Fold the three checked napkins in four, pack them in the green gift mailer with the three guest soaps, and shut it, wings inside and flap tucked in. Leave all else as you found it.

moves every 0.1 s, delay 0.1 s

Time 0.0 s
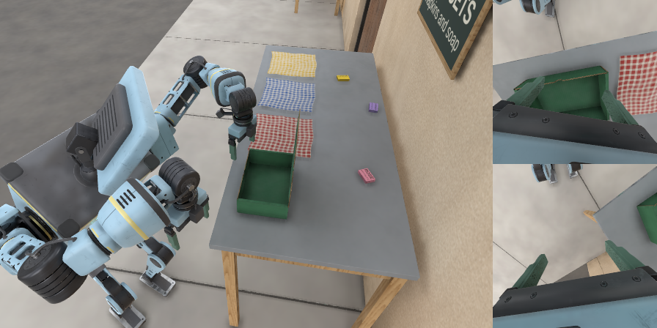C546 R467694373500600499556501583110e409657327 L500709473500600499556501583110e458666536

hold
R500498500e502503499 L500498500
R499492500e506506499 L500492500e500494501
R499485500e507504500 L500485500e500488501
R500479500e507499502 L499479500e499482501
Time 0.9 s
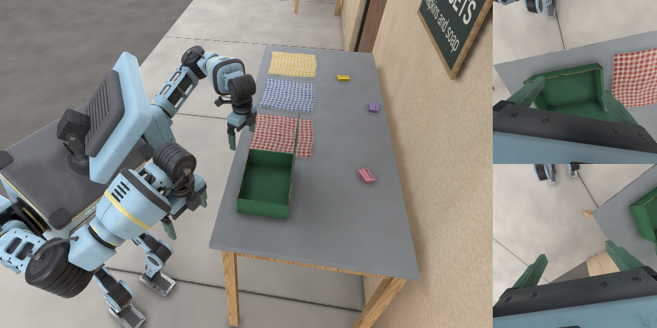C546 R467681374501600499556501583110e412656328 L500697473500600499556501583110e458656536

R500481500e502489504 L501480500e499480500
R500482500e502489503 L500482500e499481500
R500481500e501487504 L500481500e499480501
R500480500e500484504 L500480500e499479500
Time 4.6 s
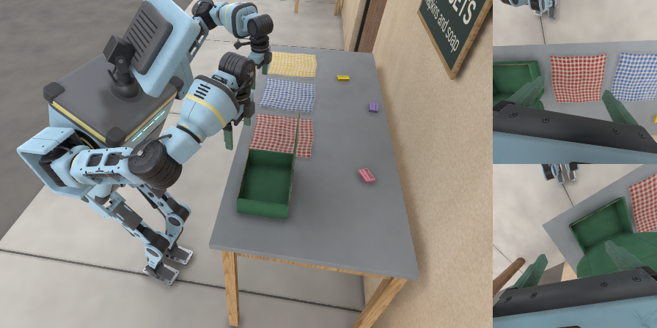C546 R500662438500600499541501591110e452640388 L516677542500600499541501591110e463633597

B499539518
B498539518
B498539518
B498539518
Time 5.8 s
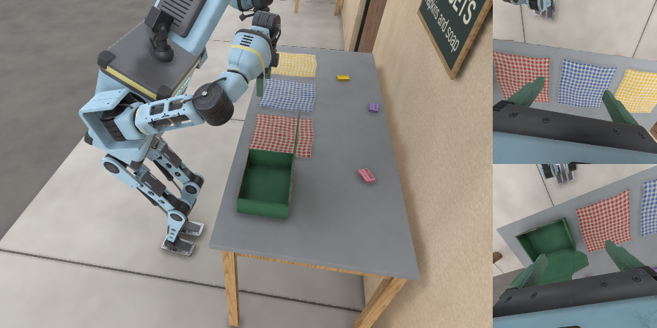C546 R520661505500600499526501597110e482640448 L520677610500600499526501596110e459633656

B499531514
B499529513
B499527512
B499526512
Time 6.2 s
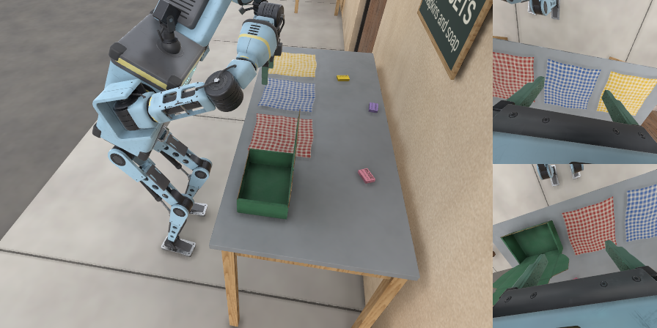C546 R524661523500600499522501598110e488640464 L519677628500600499522501598110e456633671

B499524511
B499521510
B499519509
B499517508
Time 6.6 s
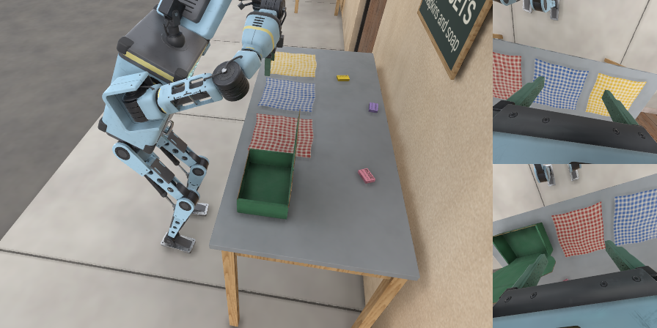C546 R527661538500600499519501598110e493640478 L518677643500600499519501598110e453633683

B499515506
B500513505
B500510505
B500507504
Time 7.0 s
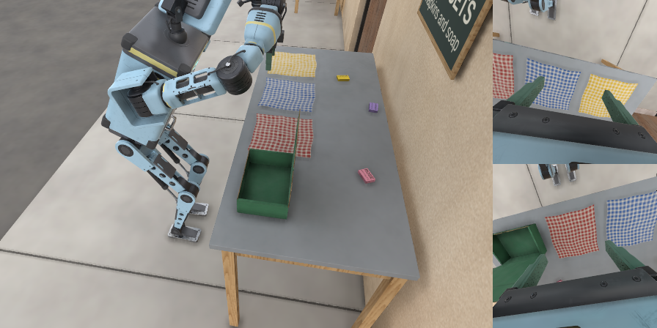C546 R528661547500600499517501599110e495640486 L517677651500600499517501599110e451633691

B500505502
hold
hold
hold
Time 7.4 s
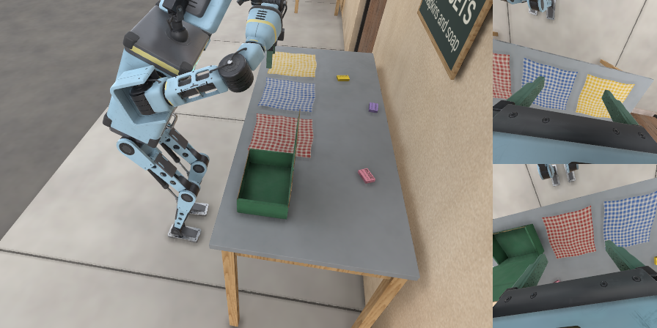C546 R528661550500600499516501599110e496640489 L516677655500600499516501599110e451633694

R500503498500498500500
R501506497500495500495e499499494
R503512494500492500500e498498488
R503516491500488500492e498499485
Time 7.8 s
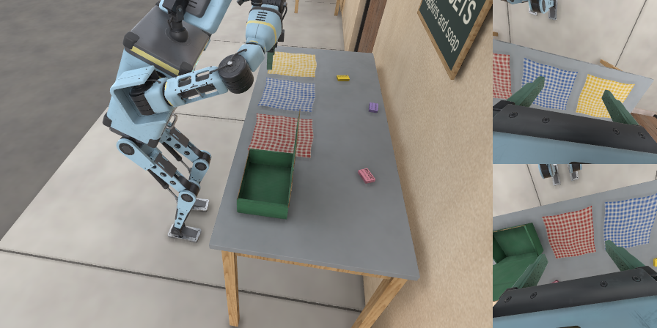C546 R529663549500600499512501599107e496640488 L516677654500600499516501599110e451633694

R504521488500484500500e498500483
R505524487500482500494e497499482
R505524487500482500500e496497483
R505524487501482500495e497501483
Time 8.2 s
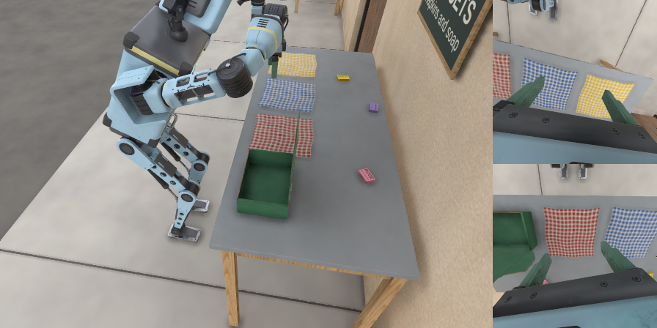C546 R530672545501600499489501599093e495640481 L516677654500600499516501599110e451633694

R505524487501482500500
R505525486500482500494
R506525487500482500500
R506524487500482500495
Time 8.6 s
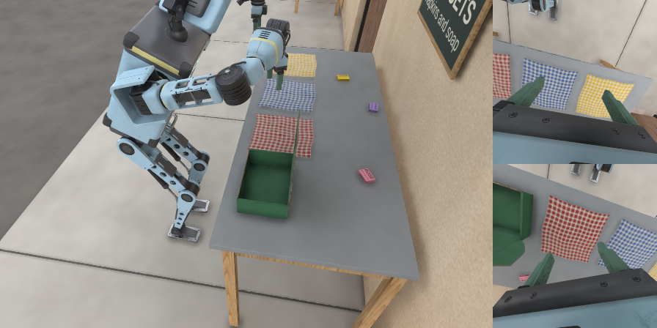C546 R533683539501600500462501593082e494643474 L516677654500600499516501599110e451633694

R505525487500482500500
R504525487500482500494
R505524486500482500500
R506525486500482500495e498511489
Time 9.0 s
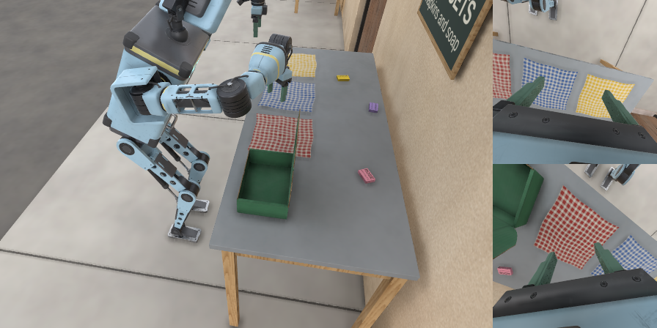C546 R535694533500600500438500578071e495651468 L516677654500600499516501599110e451633694

R505525487500482500500e499512491
R505524487500482500494e498514490
R505525487500482500500e497515489
R506523487500482499495e497514490
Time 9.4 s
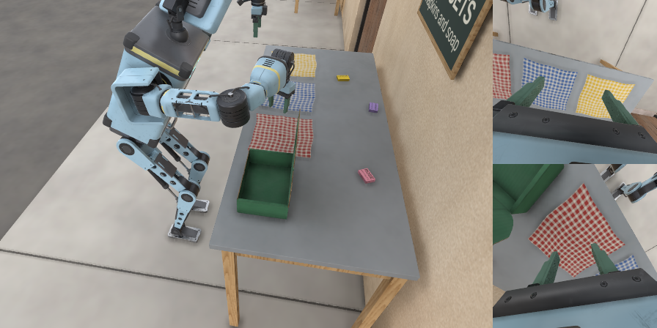C546 R537705527500600500418500558060e494657463 L516677654500600499516501599110e451633694

R505526487500482500500e497513491
R505524487500482500496
R504522488500483500500
R504520489500486500500
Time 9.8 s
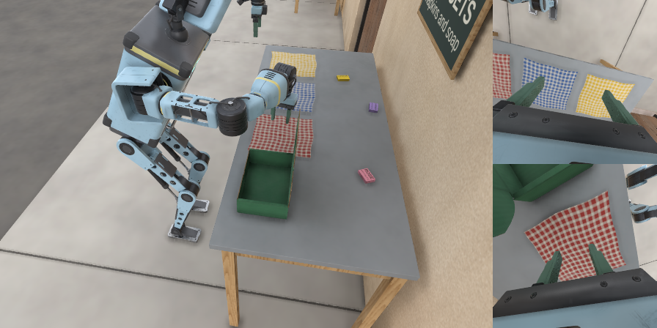C546 R539716521500600500406500533051e493663460 L516677654500600499516501599110e451633694

R503513493500490500500
R502508496500494500500
hold
hold
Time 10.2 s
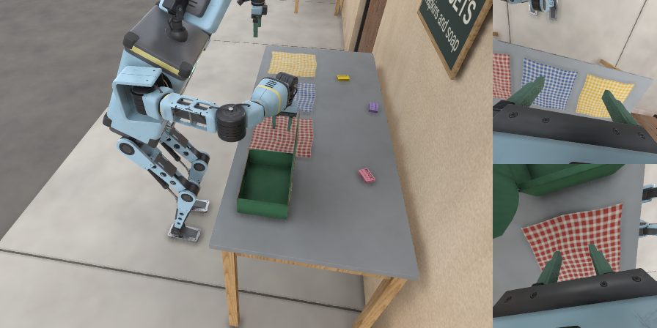C546 R541722518500600500401500517051e492666458 L516677654500600499516501599110e451633694

hold
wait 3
L500501501499500500500
L501502501498500499500
L502504502496499499500
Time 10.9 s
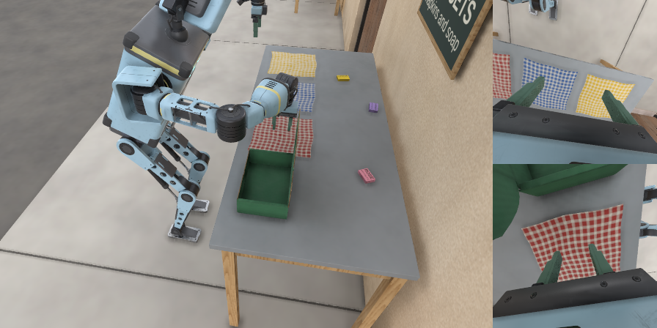C546 R541723518500600500401500517051e492666458 L516677654500600498516501599110e451633694

L502505502495499499500
L503506501494499498500
L504507500493499498500
L505509499492500498500
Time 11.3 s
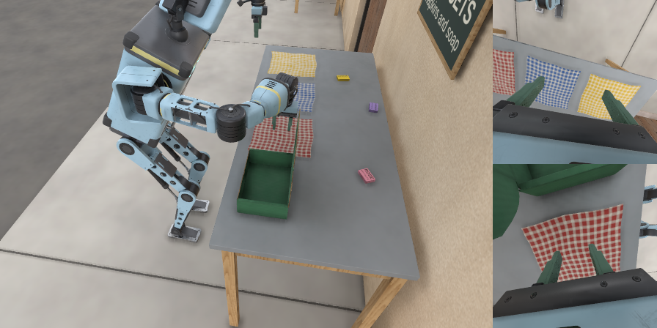C546 R541723518500600500401500517051e492666458 L517679655503600491515508599110e450640696

L507510497492501497500
L509511494491501497500
L510512491490502497500e507530504
L512512487489503497500e511536503
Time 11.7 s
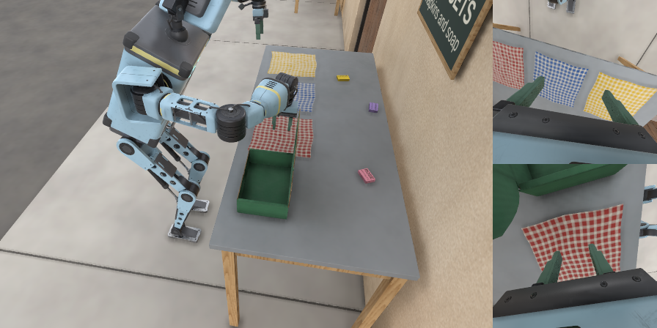C546 R541722518500600500401500517051e492666458 L521683654506597478516521597110e451650699

L514512482489504497500
L515511477490505497500e520535498
L517509471490506497500e526536493
L519506464490508496500e530531489
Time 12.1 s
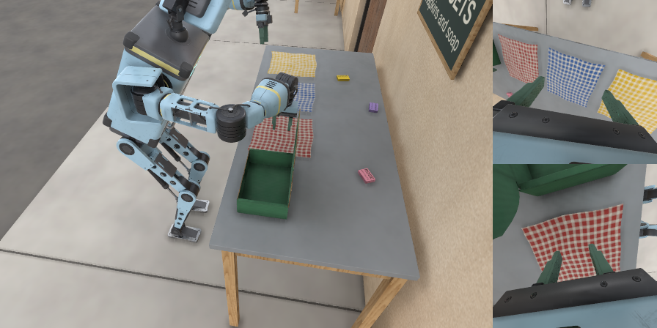C546 R541722518500600500401500517051e492666458 L526689646509592462523535591110e458666699

L519503458490510495500e533526485
L518500453491511495500e535523482
L517496448493513495500e540518477
L515494444494514494500e542513473
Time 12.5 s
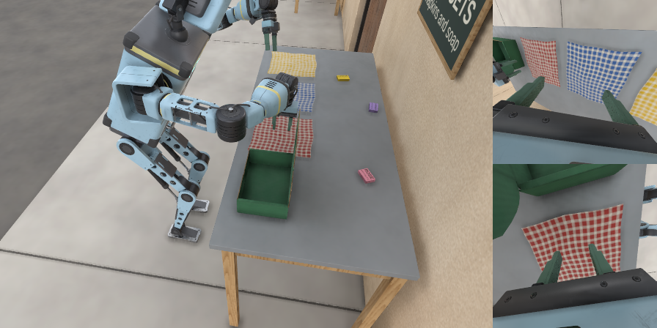C546 R541722518500600500401500517051e492666458 L535690628508585448539546580110e472679693

L513493440496516494500e543506469
L510495437498518493500e543501465
L507499436501520492500e541496462
L505506439503520493500e536493463
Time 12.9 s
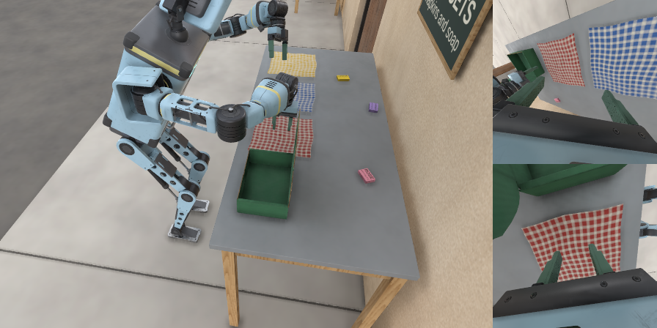C546 R541722518500600500401500517051e492666458 L541687601502581442562545565110e492682679

L503513446505520493500e532490463
L501520454507520493500e526490466
L501524461508519494500e522489467
L501527467509518494500e518488470
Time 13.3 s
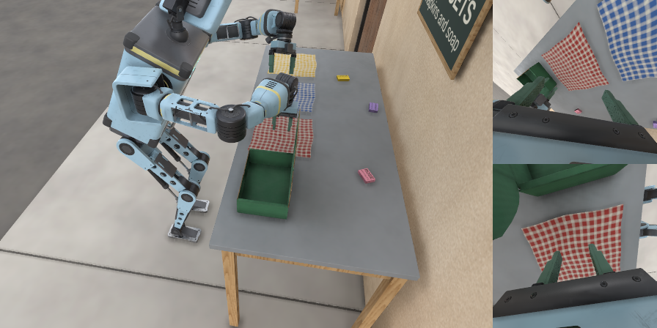C546 R541723518500600500401500517051e492667458 L542692577493586450583533545110e506678663

L501528472509518494500e515488472
L501527477509517494500e513488473
L501526481510516494500e511488474
L502524485510515494500e509488476
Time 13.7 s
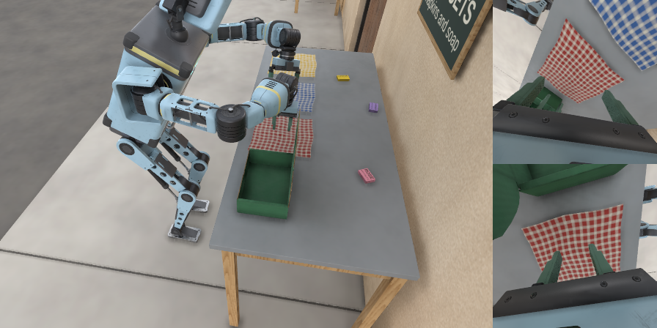C546 R541723518500600500401500517051e492667458 L543704564489593465595520523110e514673650

L503522488510514494500e508488476
L503520491509513494500e506488479
L504517494508512494500e505489481
L505514496508511495500e504490482
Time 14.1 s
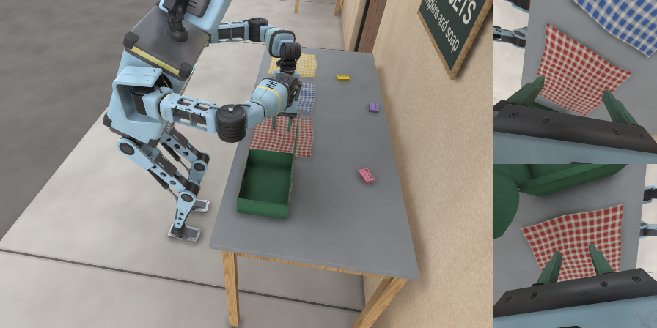C546 R541722518500600500401500517051e492666458 L544715558492598482600509504110e517668639

L505513498508509496500e503491484
L505510499507508496500e502491486
L504508500505507497500e501494491
L504506500504505497500e501495492
